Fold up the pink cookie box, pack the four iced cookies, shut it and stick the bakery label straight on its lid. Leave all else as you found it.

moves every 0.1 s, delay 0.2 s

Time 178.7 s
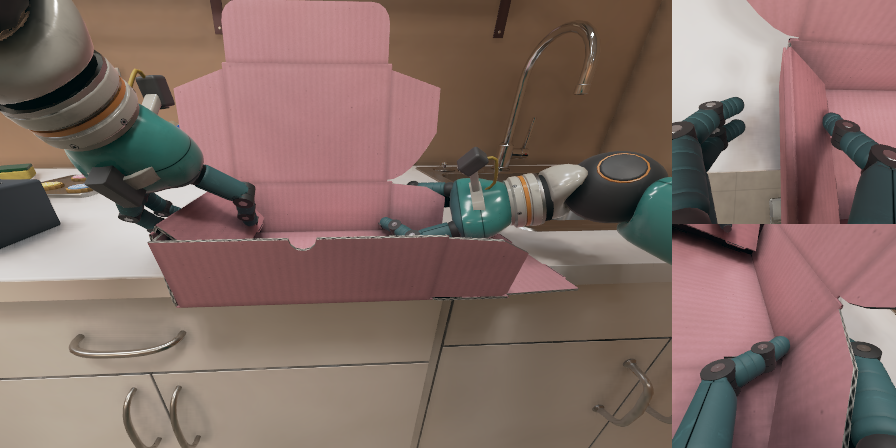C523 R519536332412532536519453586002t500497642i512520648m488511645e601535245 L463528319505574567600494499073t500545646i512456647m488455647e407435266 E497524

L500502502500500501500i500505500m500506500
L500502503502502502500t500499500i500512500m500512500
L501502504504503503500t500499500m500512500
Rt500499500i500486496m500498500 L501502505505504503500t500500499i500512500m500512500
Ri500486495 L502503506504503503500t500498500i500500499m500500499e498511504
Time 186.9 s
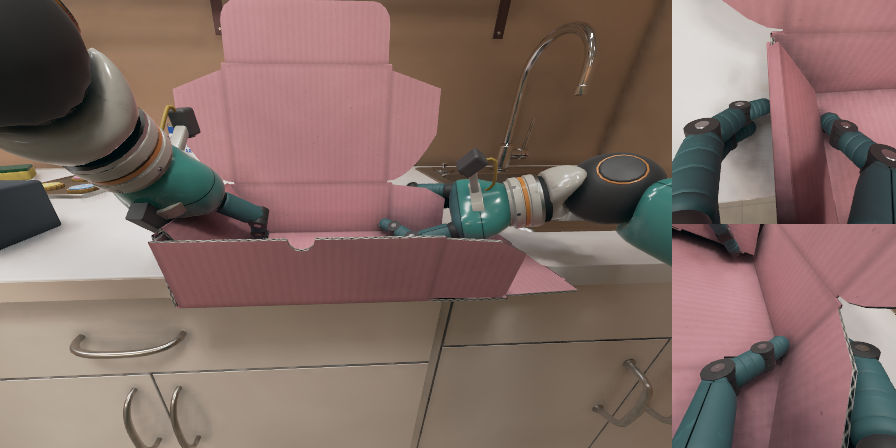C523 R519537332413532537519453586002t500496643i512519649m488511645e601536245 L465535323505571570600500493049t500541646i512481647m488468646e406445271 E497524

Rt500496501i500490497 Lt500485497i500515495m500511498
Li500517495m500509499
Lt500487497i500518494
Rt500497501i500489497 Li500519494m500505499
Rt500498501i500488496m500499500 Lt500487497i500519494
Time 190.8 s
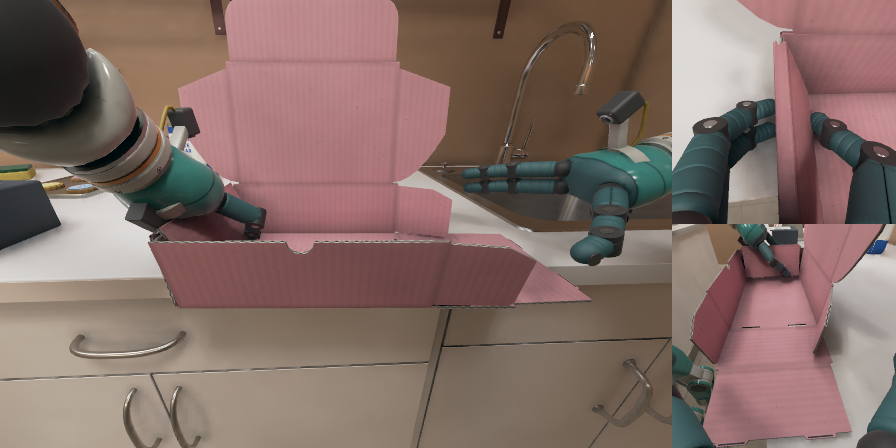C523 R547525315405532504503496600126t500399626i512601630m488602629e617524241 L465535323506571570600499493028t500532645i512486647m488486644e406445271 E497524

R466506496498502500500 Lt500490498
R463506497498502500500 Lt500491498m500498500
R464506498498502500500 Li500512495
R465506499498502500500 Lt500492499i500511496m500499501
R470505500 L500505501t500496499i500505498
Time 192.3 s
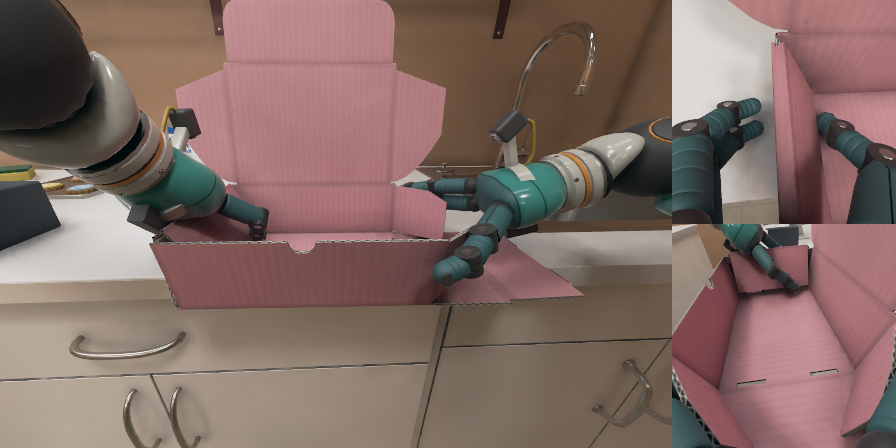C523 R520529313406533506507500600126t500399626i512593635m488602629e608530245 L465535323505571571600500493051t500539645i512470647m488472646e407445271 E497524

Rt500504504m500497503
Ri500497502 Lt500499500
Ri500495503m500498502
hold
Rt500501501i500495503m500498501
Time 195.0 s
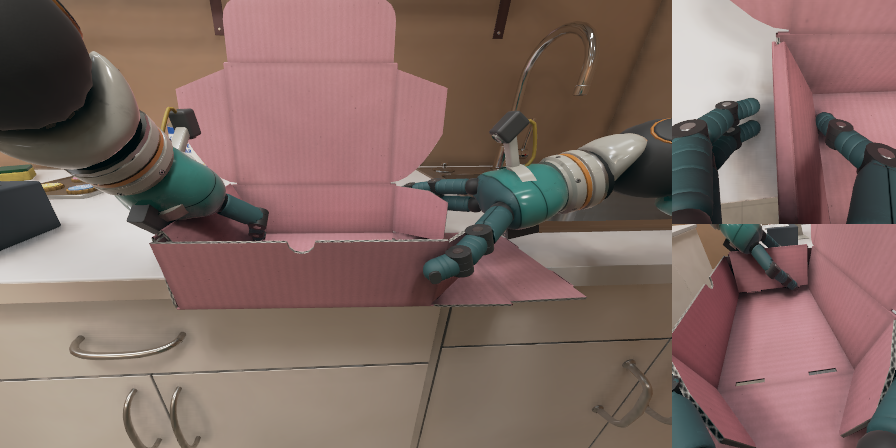C523 R520530313406533507507500600126t500405632i512591635m488595634e608530244 L465535323505571571600500493051t500538646i512470647m488470646e407445271 E497524

hold
Rm500501499
Rt500501500i500493504
hold
hold
Rm500499501
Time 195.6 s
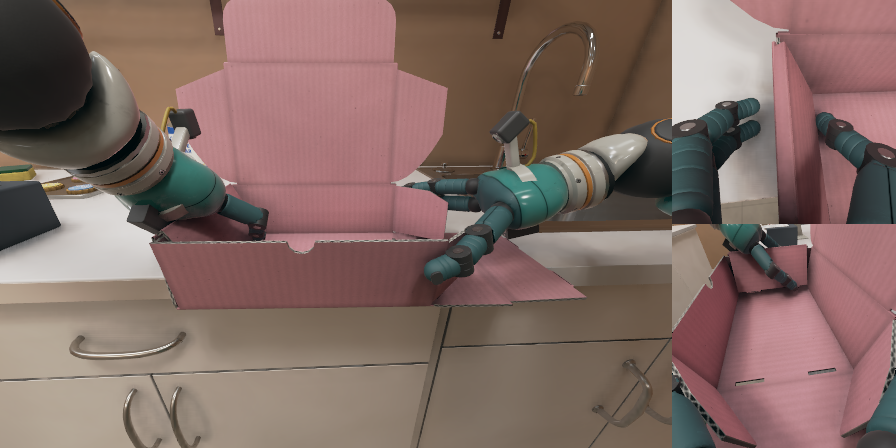C523 R520530313406533507507500600126t500405631i512591636m488596633e608530244 L465535323505571571600500493051t500538646i512470647m488470646e407445271 E497524

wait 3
R497501500 Lt500499500
Lt500500499
R496501500 Lt500500499
Lt500499500
Lt500499500
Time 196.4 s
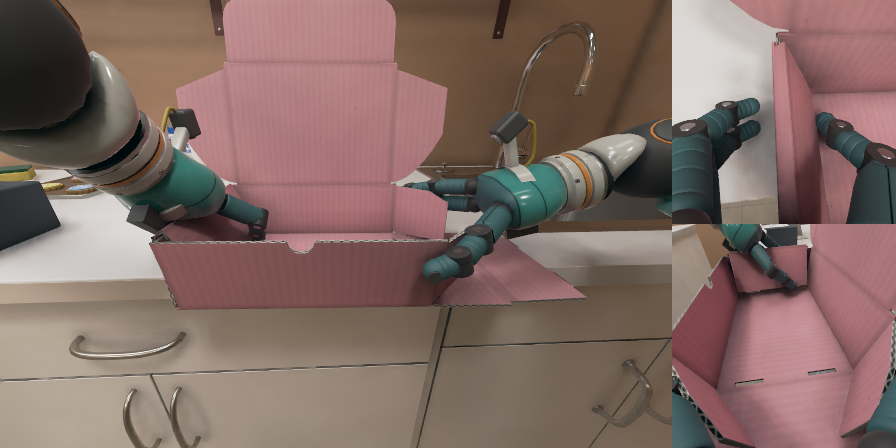C523 R520530313406533507507500600126t500405631i512591636m488595633e608530244 L465535323505571571600500493051t500539645i512470647m488470646e407445271 E497524

R497500500
Lt500499500
hold
Lt500499501
hold
hold
Lt500499500
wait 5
Lt500499499
hold
hold
L499506500
R497501500 L499507500
R495501500
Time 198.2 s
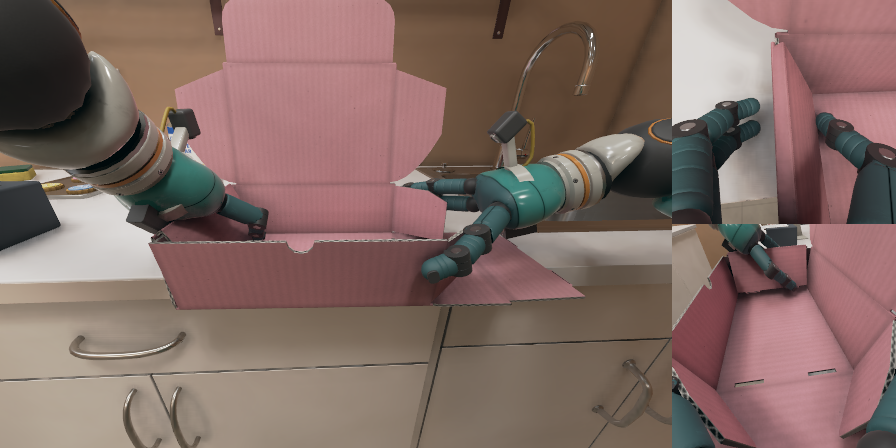C523 R520530313406532507508500600126t500405631i512591636m488595633e608530244 L465535323505571571600500493051t500538645i512470647m488470646e407445271 E497524

R493501501m500500499
R491501501 L499507501
R491501501i500492505
R492501500i500491505m500502499 Lt500500501
Lm500500501
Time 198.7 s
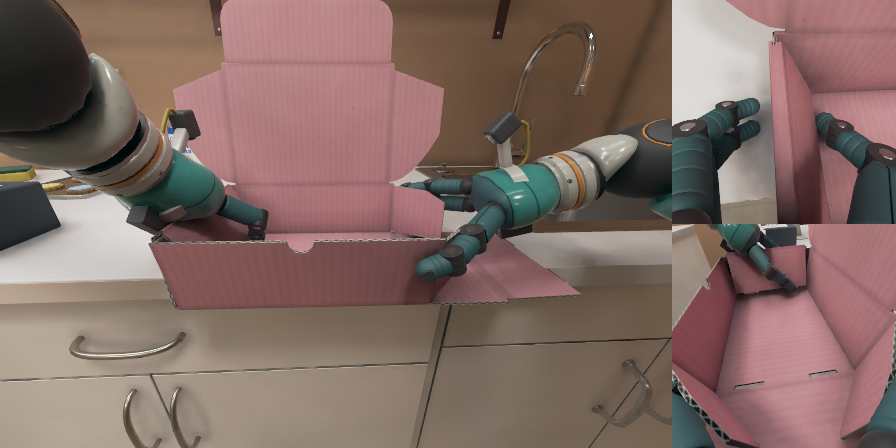C523 R518530314406532507508500600126t500404630i512592635m488594634e607531245 L465535323505571570600500493051t500538645i512470647m488470646e407445271 E497524

L500509500
L501511500
L502513500
L502515501
Lm500500501
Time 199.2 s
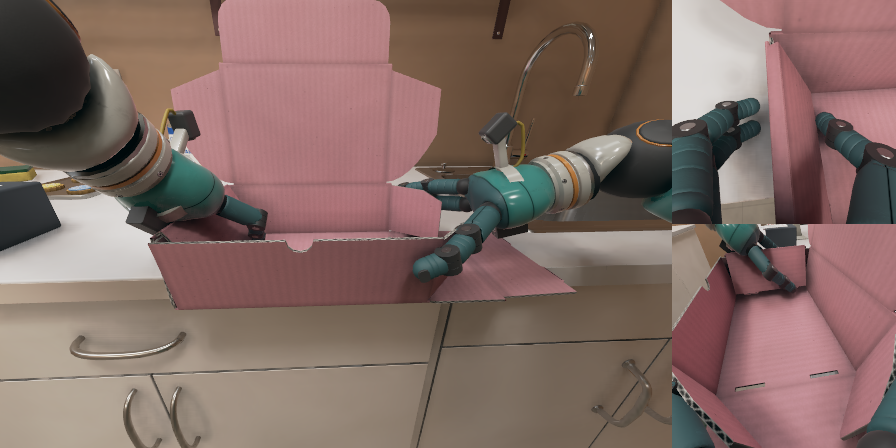C523 R518530314406532507508500600126t500404630i512592634m488596632e607531246 L465535323505571571600500493051t500538646i512470647m488470646e407445271 E497524

hold
Lt500500499
hold
hold
hold
Lm500501502
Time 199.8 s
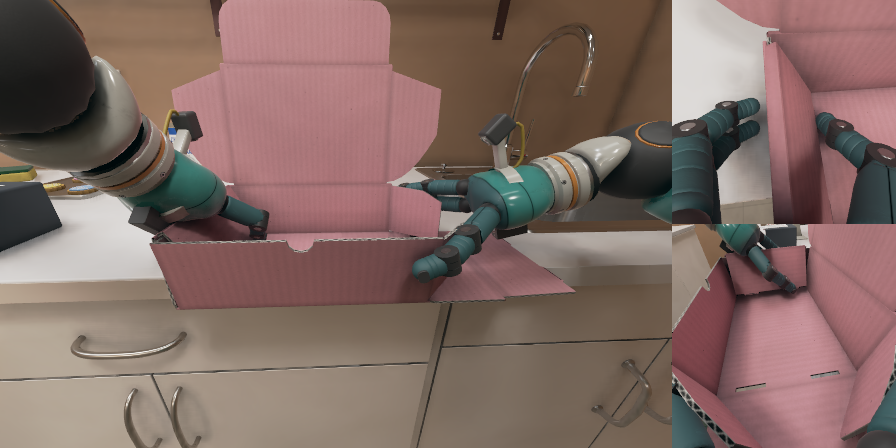C523 R518530314406532507508500600126t500404630i512593634m488596632e607531246 L465535323506571570600500492052t500539645i512470647m488469646e407445271 E497524

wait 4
L502515501t500499501
hold
Lm500501502
Lt500499500
hold
R495501500499499500500
hold
hold
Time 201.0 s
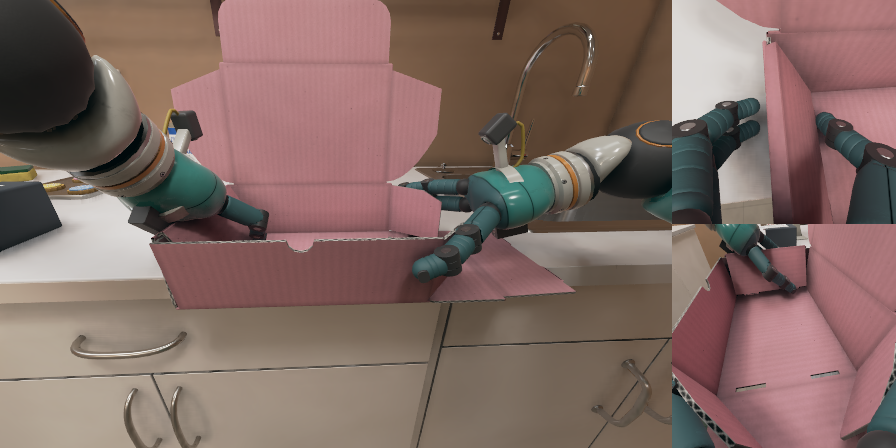C523 R518530314406532507508500600126t500404630i512593634m488596632e607531246 L465535323505571571600500492051t500538646i512470647m488470646e407445271 E497524

hold
hold
Lt500499499
Lm500502502
hold
hold
hold
hold
hold
hold
hold
hold
Lt500500501m500501501
hold
hold
Lt500499500
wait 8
Lm500502501
hold
Lt500499499
hold
hold
hold
hold
hold
hold
R496501501m500501499 L501513500t500500501
R496501502 L500511500
R497501502 L499508500
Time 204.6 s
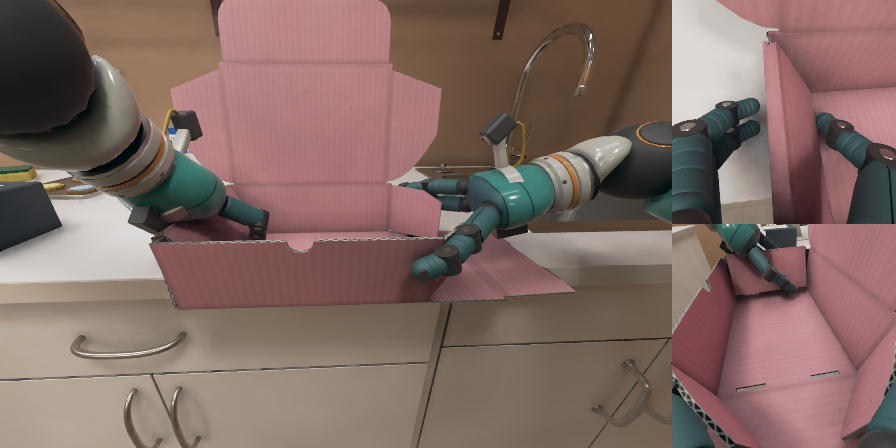C523 R518530314406532507508500600126t500404630i512593634m488596632e607531246 L465535323505571571600500492051t500538645i512470647m488470646e407445271 E497524

R498501502 L499506499
Lm500501501
hold
L500506500i500504500m500506500
L500506500501500500500i500505500m500507500
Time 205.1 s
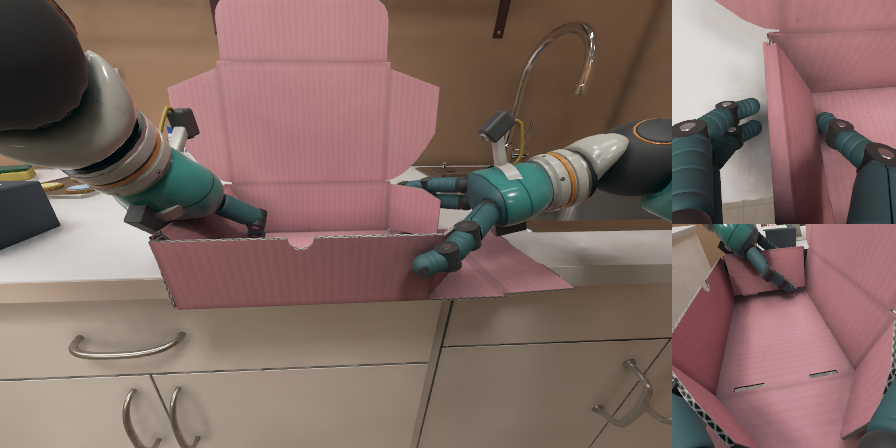C523 R518529315406532507507500600126t500404630i512591635m488596633e607530246 L465535323505570571600500493051t500539646i512470647m488471647e407445271 E497524

Li500505500m500507499
Li500505500m500507499
Li500505500m500506500
Li500505500m500505500
Li500505500m500505500
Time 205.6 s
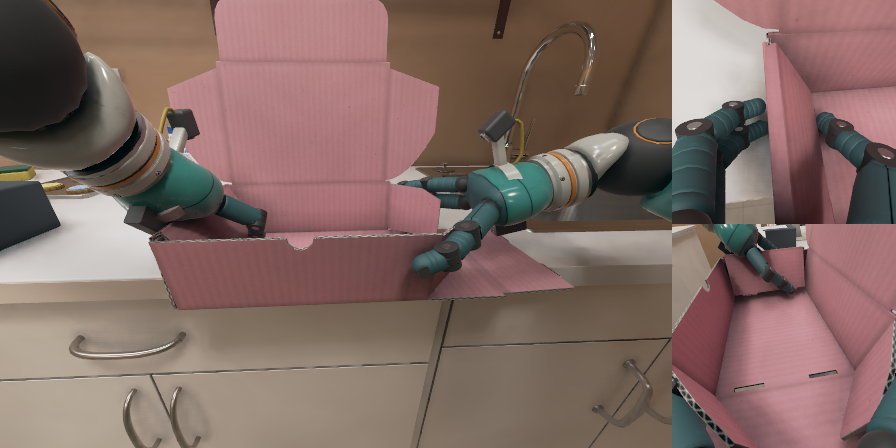C523 R518529315406532507507500600126t500404630i512591635m488596633e607530246 L465535323505570571600500493043t500539646i512477647m488480647e406445270 E497524

Li500505500m500506500
Lt500497499i500502499m500502499
Ri500493504m500501499 Lt500490498i500505498m500506498
Lt500485497i500509496m500510496
Lt500485497i500511496m500512495
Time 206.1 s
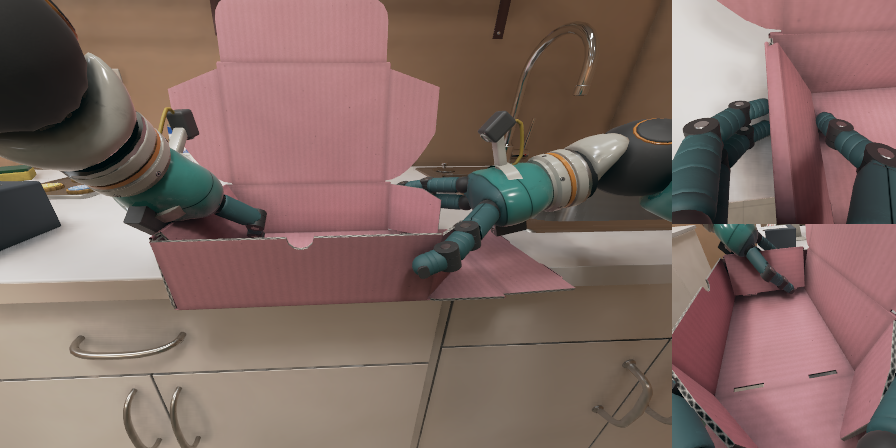C523 R518530315406532507507500600126t500404630i512591635m488596633e607530246 L465535323505570571600500493038t500537645i512480646m488482647e406445270 E497524

Rt500502502 Lt500488498i500515496m500515495
Li500515496m500516495
Rm500501500 L502505499t500493499i500515496m500516495
Rt500502502i500497502m500500501 Li500515495m500516495
Rm500498501 Lt500494499
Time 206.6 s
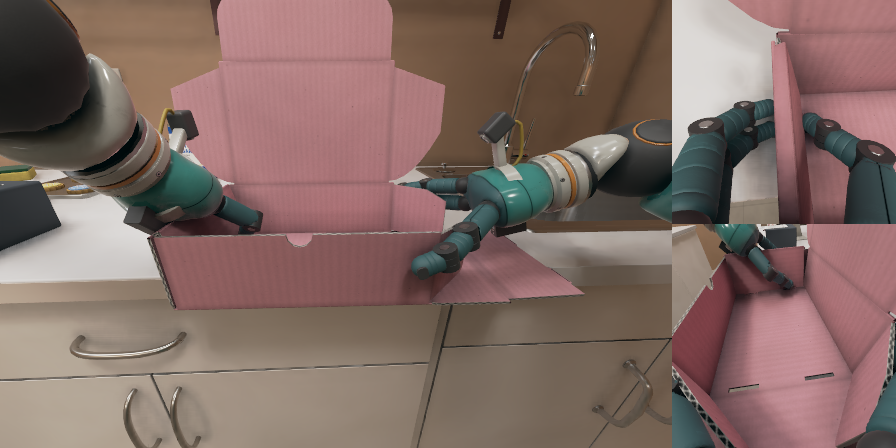C523 R518530314406532507507500600126t500404631i512588637m488596633e607531246 L464535323504571571600501494020t500524644i512486646m488488646e407445270 E497524

Ri500498502
Rt500503502i500497502
hold
Rm500501500
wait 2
Rm500499500
Ri500497501
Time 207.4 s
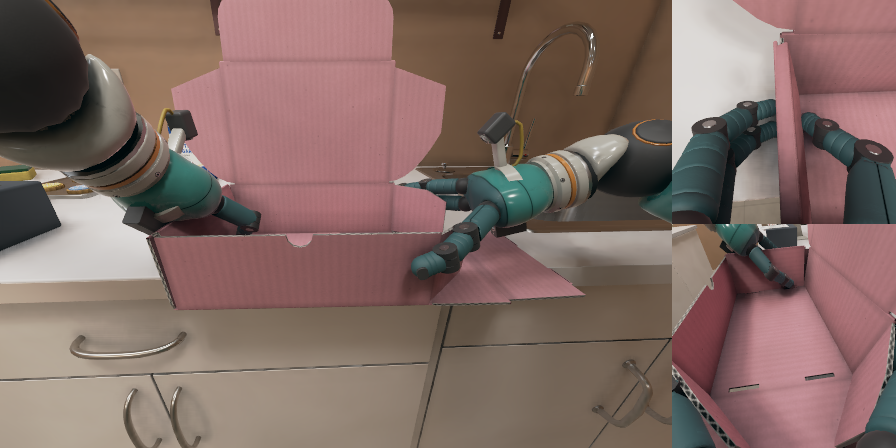C523 R518530314406532506507501600126t500405631i512588637m488594634e607531246 L464535323504571571600501494018t500523644i512488646m488489646e407445271 E497524

Rm500499500
Lm500514494
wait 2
L504505499t500488496i500518492m500519491
Lt500485494i500520490m500521489
L503504499t500482494i500523490m500524489
hold
Rt500503502i500498501
hold
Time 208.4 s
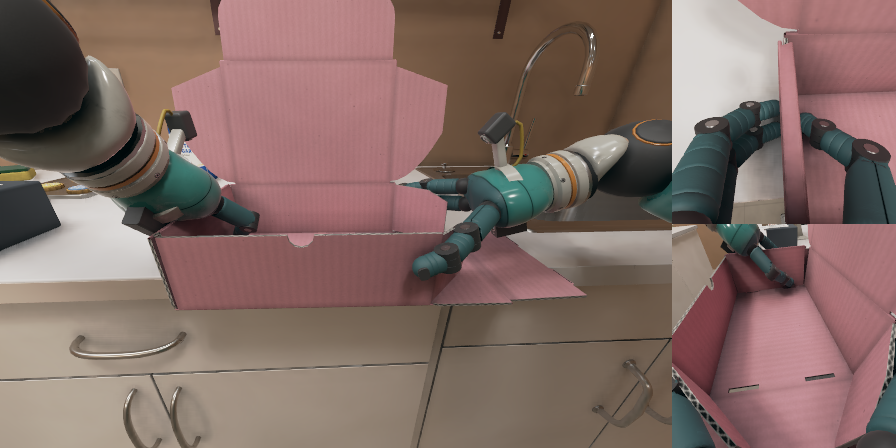C523 R518530314406532506507501600126t500404631i512588637m488594634e607530246 L463535323503570571600501494010t500520643i512491645m488493645e406445270 E497524

Ri500499501
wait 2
L503506498t500489496i500514493m500515493
L502508498t500492497i500512494m500513494
L502510498t500494498m500511495
L501512498t500492497i500509497m500509497
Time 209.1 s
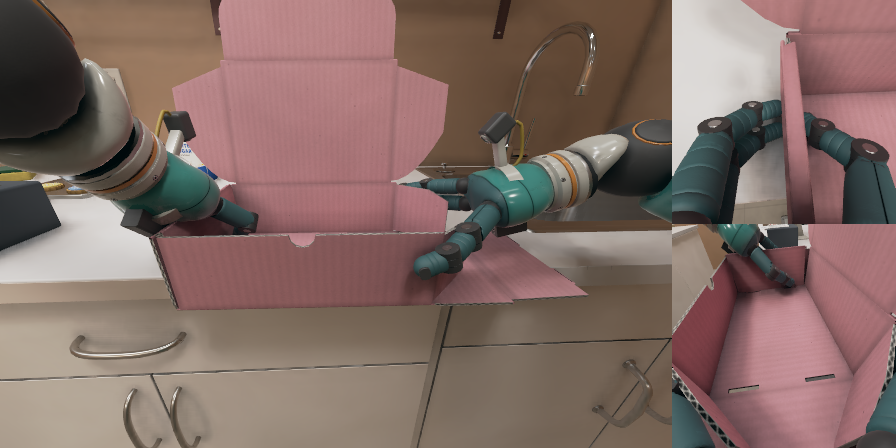C523 R518530314406532506506501600126t500405631i512588637m488594634e607530246 L463536323504569572600501494010t500520644i512492645m488494645e406446270 E497524

L501513498t500493497i500508497
Lt500493498i500507497m500507498
Lt500494498i500507497
Li500506498
Lm500506499
Lt500494499
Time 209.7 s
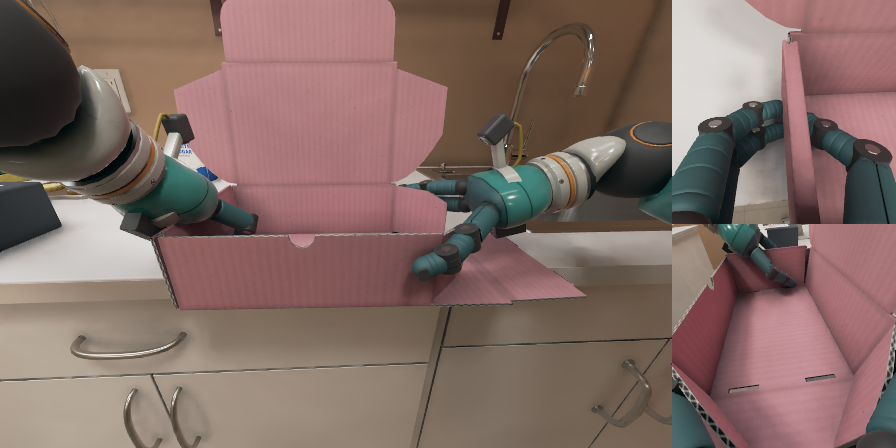C523 R518530314406532506506501600126t500405631i512588637m488594634e607531247 L463536324504569572600501493012t500522644i512492646m488495644e405447270 E497524

hold
hold
L502514498
Lt500494498
Rt500503503 L502515497
Ri500499501
hold
Ri500498501
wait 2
L502517497
L502518497e505510507
L502520497e505511507
L502521497
hold
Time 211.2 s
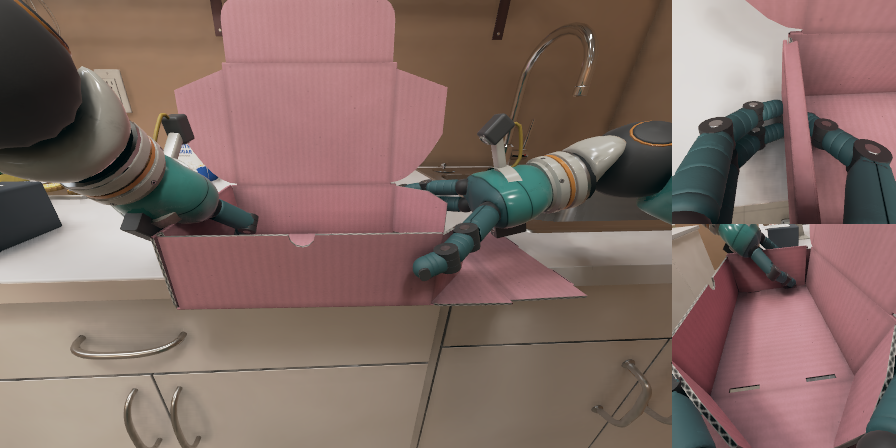C523 R518530314406532505506501600126t500405631i512589636m488594634e607530247 L463536324504568573600501493012t500522644i512493645m488495644e406446271 E497524

Rt500503502
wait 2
Rm500500501
hold
Rt500502501i500498501 L502520497t500496499i500504498m500504500
R500499502501499501500t500501501i500499501m500499500 L503518497t500499500i500501500m500502500
R502498502501497501500t500499499i500501499m500501499 L505515497t500501500i500499500m500499500
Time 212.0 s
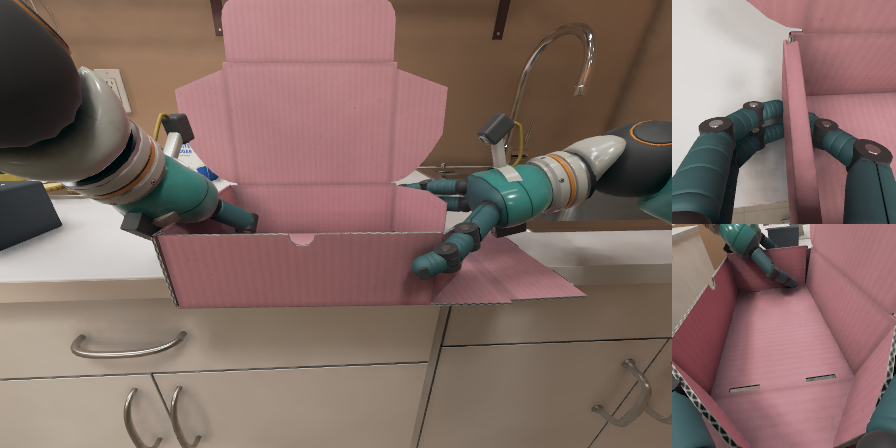C523 R518530314406532505506501600126t500405632i512589636m488594634e607530247 L463536324505569573600501493012t500522644i512493645m488495643e406446271 E497524

R504497501501496501500t500497498i500503499m500503498 L506512497498501500500t500502500i500498500m500498500
R506497501501496502500t500496496i500504498m500505497 L506510497t500503500i500497500m500498501
R507498500500495502500t500495495i500505497m500506496 L506507497499501500500t500503500i500497500m500498501
R506499499500495501500t500495495i500508495m500506496 L506505498t500510501i500482500m500483503
R504500500t500495496m500505497 L505504499500501499500t500511501i500479500m500479503
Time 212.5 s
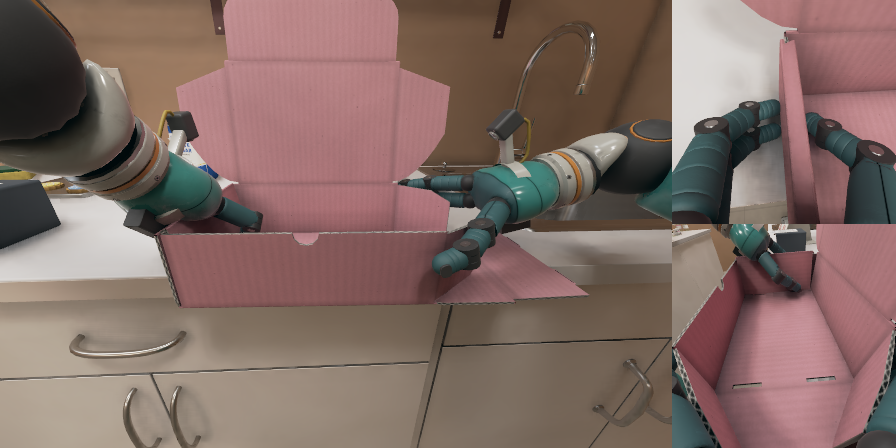C523 R521528314404529499499500600126t500401628i512594634m488598631e606530248 L465535323505570572600501492021t500527644i512488646m488490643e406446271 E497524

R501501500t500498499m500503498 Lt500511501i500485500m500477503
Li500495500m500479502
Rm500499500 Lt500504500m500483502
L499506499499499500500t500501500i500502500m500487502
Rm500499500 Lt500499500
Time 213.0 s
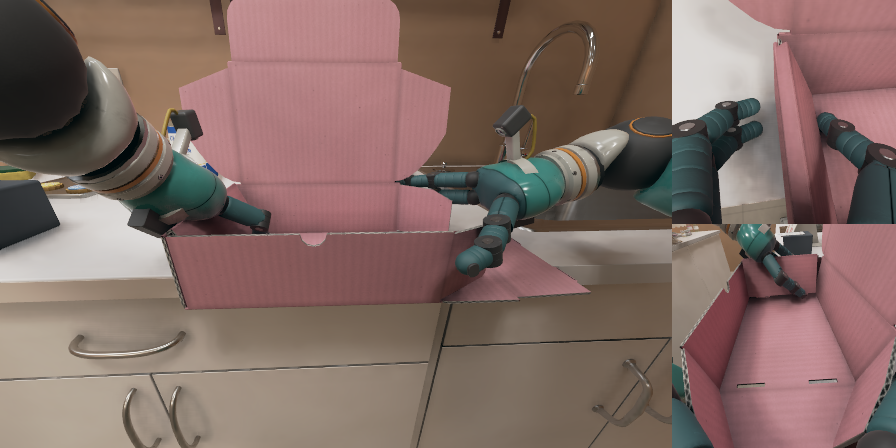C523 R522527313404529497497500600126t500398625i512601630m488603628e606529248 L466535323507569572600500490054t500541645i512471646m488469645e407446271 E497524

R499503500 Lt500498500m500492502
R499504500m500501499 Lt500497500m500493502
Rt500501500 Lt500496501m500495503
Lt500496500
Rm500502498 Lt500496500m500496503
Lm500497502
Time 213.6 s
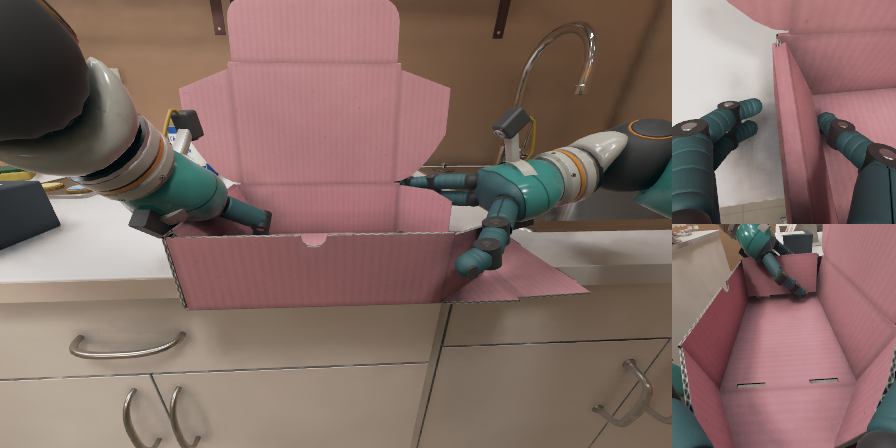C523 R521528313404529497497500600126t500398625i512601630m488600630e606529248 L466535323507569572600500490053t500540646i512472646m488467646e407446271 E497524

R499502501 Lt500496500m500498502
Rm500503498
Rt500499500i500492504m500501499 Lm500498502
Ri500487508 Lt500497499m500499501
Ri500487508
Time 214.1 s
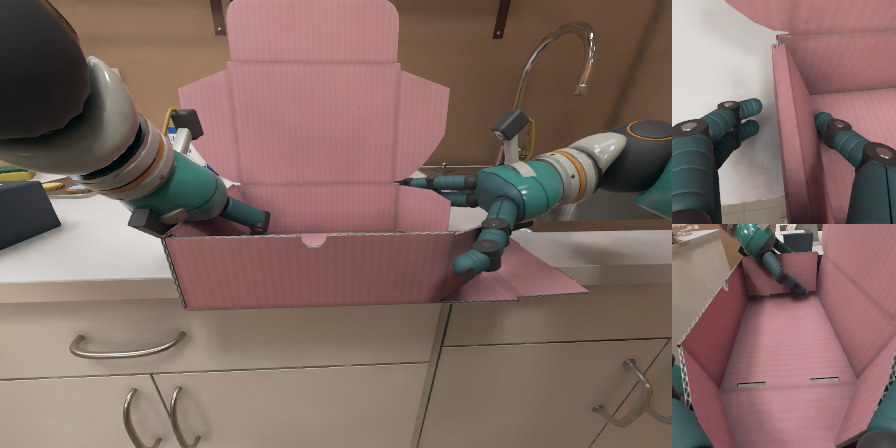C523 R521528313405529497497500600126t500399626i512600630m488602629e606529248 L466535323506569572600501491049t500537646i512472646m488469647e407446271 E497524

Rt500504503i500502499m500499501 Lm500500501
Rt500505504m500498502 Lm500500501
Rt500506504i500502498m500497502 Lm500501501
Rt500503503i500497502m500497502
Ri500496503 Lt500499500m500502501
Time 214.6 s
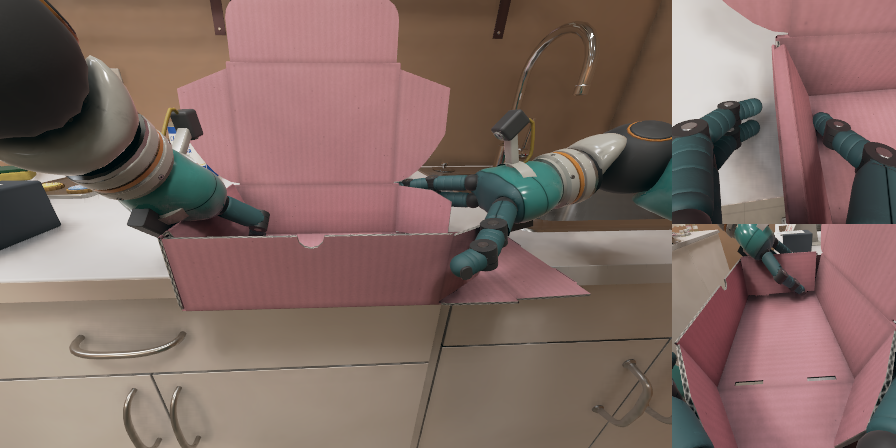C523 R521528313404529497497500600126t500402629i512596633m488599631e606529248 L466535323506569572600501491048t500535645i512472646m488469647e407446271 E497524

Rt500501501i500496503m500498501
Rt500502501i500495503 Lm500502501
Ri500495503m500498501 Lm500503501
Ri500495503
Ri500495503 L500506500
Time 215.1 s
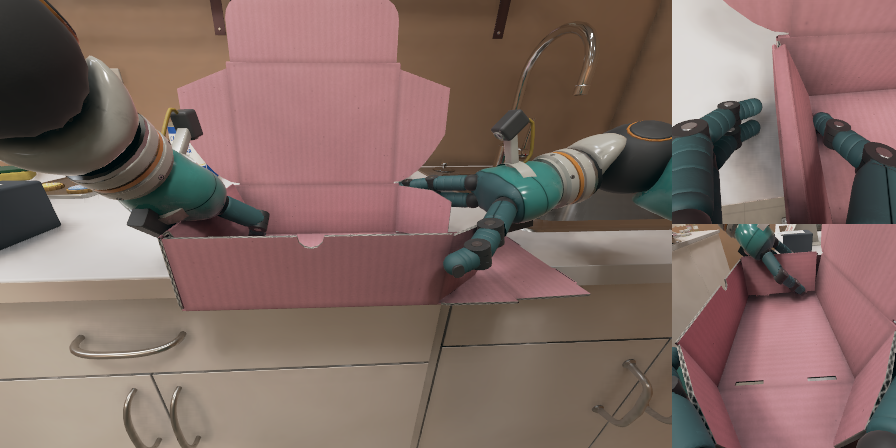C523 R521528313404529497497500600126t500404631i512594634m488595633e606529248 L466535323506569572600501491048t500536645i512472646m488470647e407446271 E497524

Ri500494503 L500505500t500499500m500504500
L501503500
Ri500495503 L501501500
Ri500495503
L501500500
Rm500499501 Lm500503499
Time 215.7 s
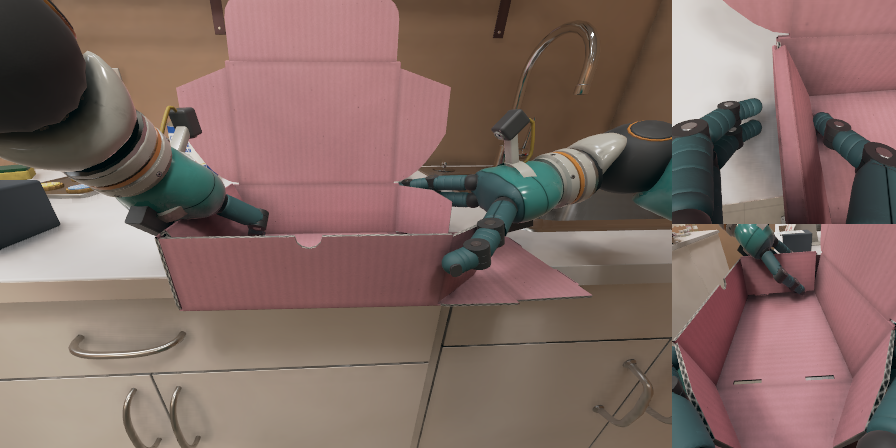C523 R521528313404529497497500600126t500405631i512591635m488594634e606529248 L466535323506570572600501491047t500536646i512472646m488472647e407445271 E497524

Lm500501499
Lm500499500
Lm500498500
Lm500498500
hold
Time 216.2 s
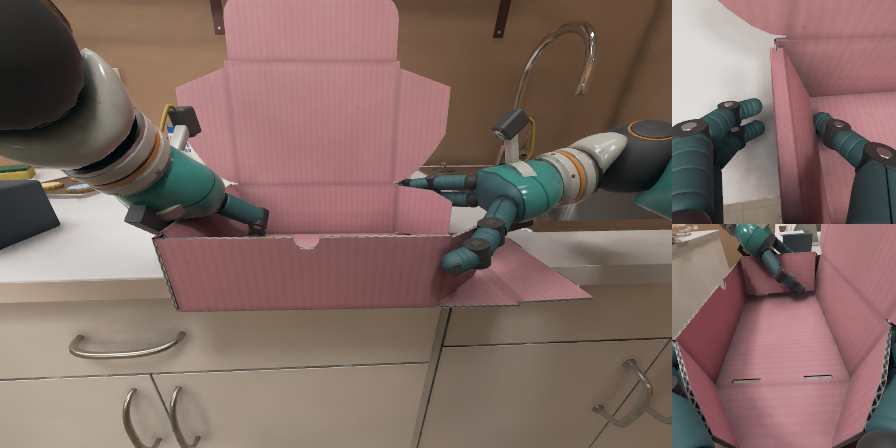C523 R521528313404529497497500600126t500405631i512589636m488594634e606529248 L466534323507570571600500491046t500536646i512472646m488473647e406445270 E497524

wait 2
L500502500t500499500
R500500499
R500499499 L500502499t500500499
hold
Rm500499501
Lt500499500
Ri500499501m500498501 Lt500499501
Rm500498501
hold
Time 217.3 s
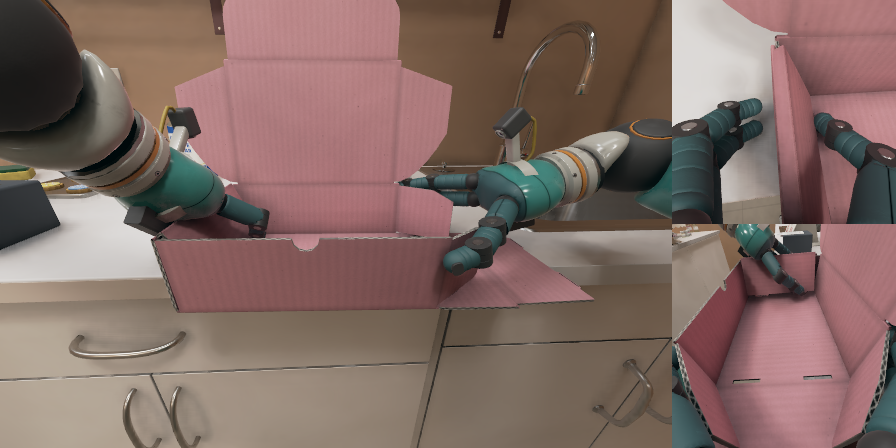C523 R522528313404529497497500600126t500405631i512589637m488592636e607529248 L466535322507570571600500491047t500536646i512472646m488472647e406445270 E497524

Rt500501501i500498501
Rt500502502i500496502m500497501
hold
Rt500502502m500497501
Ri500495503m500500499
R504500500501501500500t500501501i500497502m500501500
R517497502503503499500t500500499i500499501m500501500 L501502501
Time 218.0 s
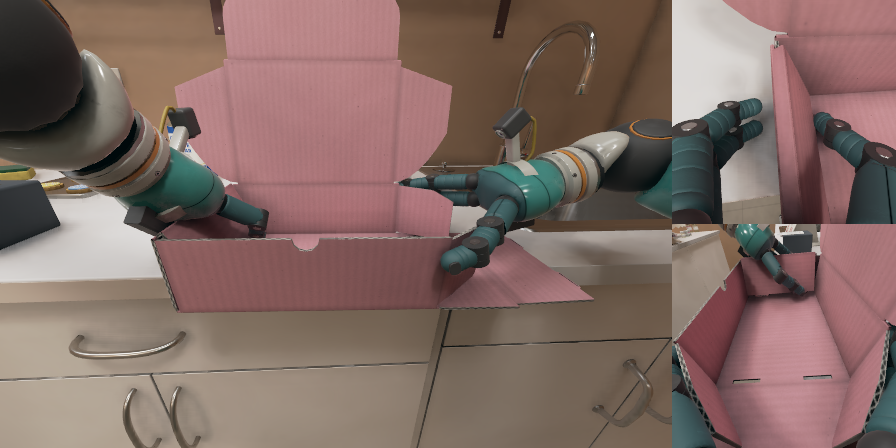C523 R522528313404529497497500600126t500407633i512588637m488588637e607529248 L466535322507570571600500491047t500536646i512472646m488472647e406445270 E497524

R531495504505505497500t500499498i500502498m500501499 L502504500
R537494507506506497500t500496497i500505497m500502498 L503505500
R536496509506506497500t500492494i500514491m500512492 L503505500
R535496512505505497500i500513492m500512493
R531497512504504498500t500495496
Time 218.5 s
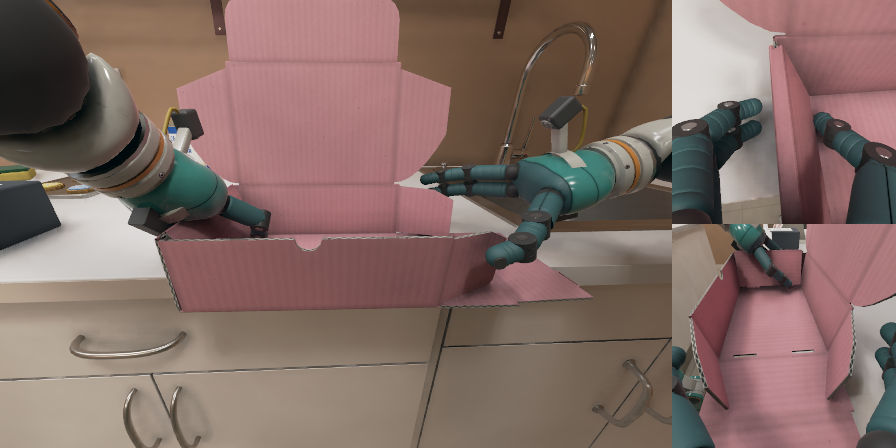C523 R536526316406533508505492600126t500403630i512593635m488593634e614526243 L467535323507570571600500491048t500536646i512472646m488470647e407446271 E497524

R518498508503503499500m500505497 Lm500502500
Lm500503500
Rm500501499 L501505500
R500500501 Lt500500499
Lm500504500
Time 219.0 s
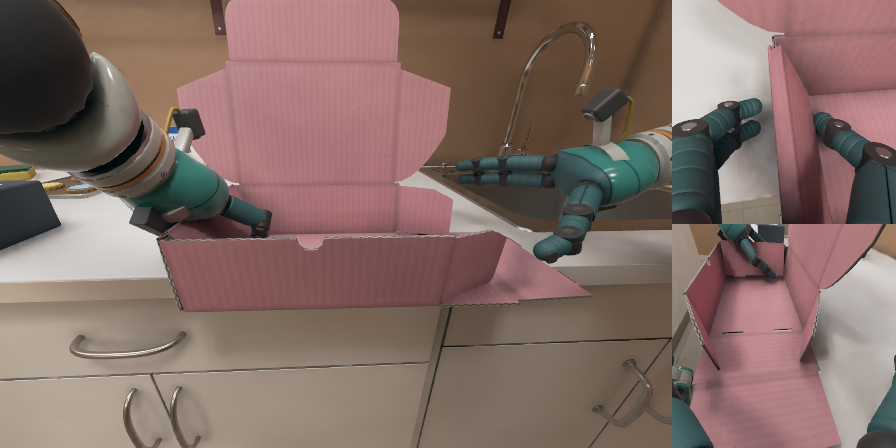C523 R544525319407534513509487599126t500398626i512600630m488602629e617525241 L467535323507570571600500491048t500536646i512472646m488470646e407446271 E497524

Ri500501499m500500501
Rt500506506i500495505m500494505
Rt500515513i500485511m500483512 Lt500499500m500505500
Rt500523517i500477515m500476515
Rt500521513i500478512m500479512
Rt500513508i500486507
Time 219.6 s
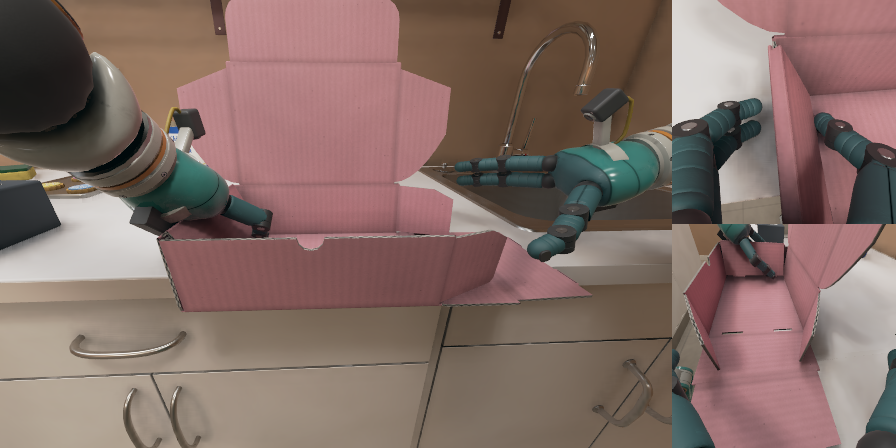C523 R544525320407534513509487599126t500407635i512592637m488592637e617524241 L467535323507570571600500491048t500537645i512472646m488471646e407446271 E497524

Lt500499501
hold
hold
Rt500501500 Lt500499500
Rt500501500
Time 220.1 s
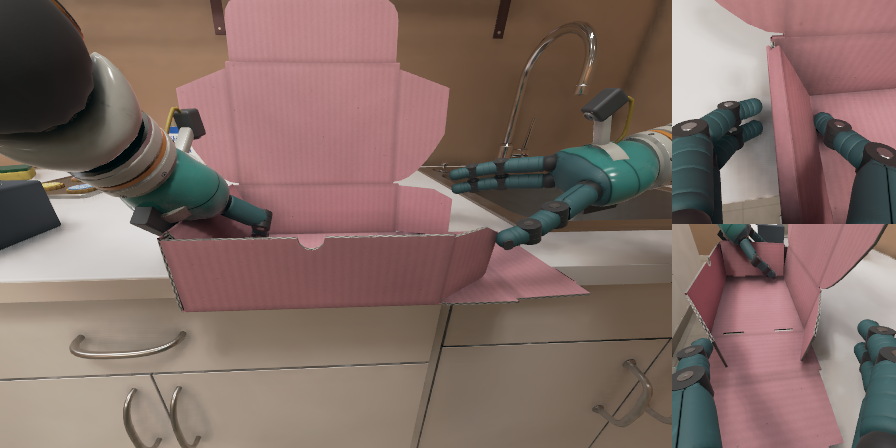C523 R544525320407534513509487599126t500424645i512574646m488575646e617524241 L467535323507570571600500491047t500536646i512472646m488472646e407446271 E497524

Rt500501500
Lt500499500
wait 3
Lm500503501
hold
hold
Lt500499499
Lm500502500
Rt500503500i500497500m500497500
R501501503t500511500i500489500m500488500
R502502506t500512500i500488500m500487500
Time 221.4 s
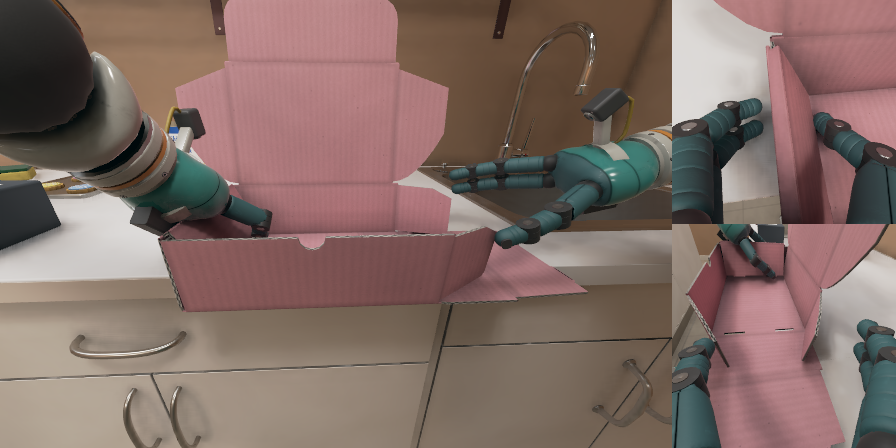C523 R544525320407534513509487599126t500425645i512574646m488575646e617524241 L467535323506570571600500491046t500536645i512472646m488473647e407446271 E497524

R502502508t500511500i500489500m500488500
R502502508t500508500i500489500m500488500
R502502507t500506500i500488500m500488500 Lm500502499
R502502507t500505500i500488500m500488500 Lt500500501
R503502508t500506500i500495500m500495500
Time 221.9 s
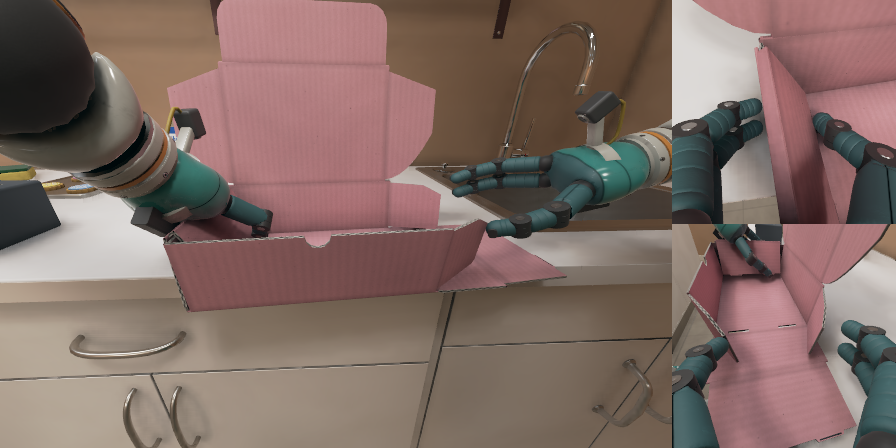C523 R545526323407534513509487599098t500441646i512556647m488555647e616524244 L467535323506570571600501491046t500536645i512472646m488472647e407446271 E497524

R502502507t500508500i500495500m500495500
R491504504501503499500t500509500 L500505500m500501500
R478505501504507497500t500499500
R470506500505510496500t500510500i500489499m500489499
R469506500505510496500t500503500i500499500m500499500
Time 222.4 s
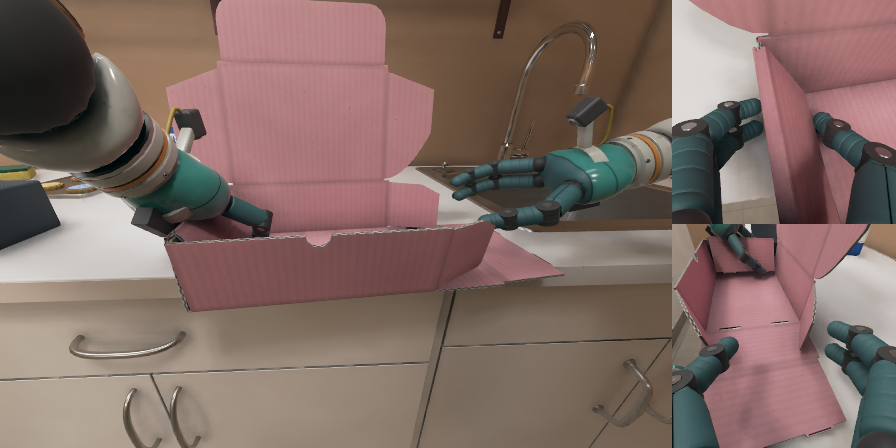C523 R543527325408535516512486598079t500451646i512546647m488546647e614525244 L467535323506570571600500491047t500536646i512472646m488472646e407446271 E497524

R469507501504507498500t500502500i500499500m500500501
R469510502502503499500t500499499i500504500m500505500e485511503 Lm500501501
R471511505i500503500
R471512505
R480509503 Lt500500499
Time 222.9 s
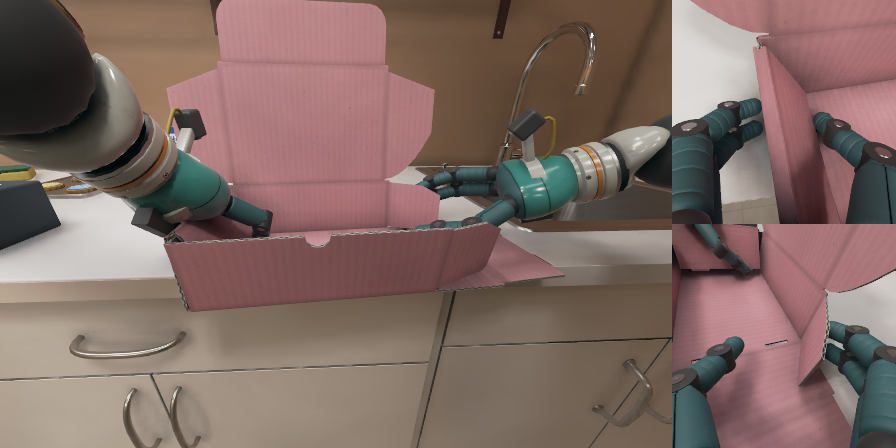C523 R527531326412537530523478595074t500453646i512545646m488544647e609530244 L467535323507570571600500491047t500536646i512472646m488472646e407446271 E497524

Ri500497500
Ri500494501
R499501499i500492501 Lm500500501
R499502498i500491501
R499503496i500490501
